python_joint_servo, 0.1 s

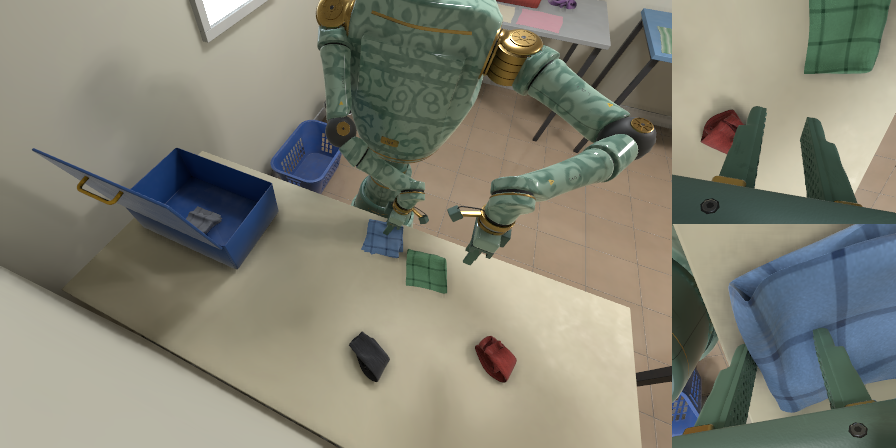R joints 50 -16 -114 61 80 -91 26, 266 84 15, 7 -20 -98, 99 11 5, 43. L joints 83 61 -90 106 110 -96 -15, 450 318 293, 8 0 -100, -100 0 -8, 27. Torso joints 461. Base. Camera 924 165 960, -51 -23 -83, -42 91 1
right.servo_j([0.875, -0.283, -1.989, 1.062, 1.396, -1.595, 0.451])
right.gripper.move(0.043)
left.servo_j([1.457, 1.065, -1.565, 1.845, 1.914, -1.682, -0.264])
left.gripper.move(0.027)
torso.move(0.461)
base.move(0.000, 0.000, 0.000)

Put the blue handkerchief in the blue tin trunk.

right.servo_j([0.876, -0.284, -1.989, 1.050, 1.378, -1.579, 0.439])
left.servo_j([1.457, 1.064, -1.565, 1.841, 1.916, -1.682, -0.267])
